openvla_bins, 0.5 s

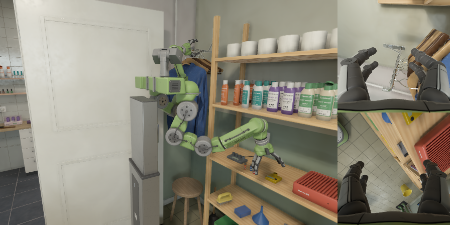R 547 302 1037, 32 93 21, 95 -31 -8, 126, tips 18 -74 147, 18 74 147, -18 74 147, -18 -74 147. L 223 -532 1538, 74 -33 59, 18 94 29, 76, tips 19 46 147, 18 -46 146, -18 -46 146, -18 46 146. Camera 1580, 1 -98 -20

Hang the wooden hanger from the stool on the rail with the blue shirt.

done
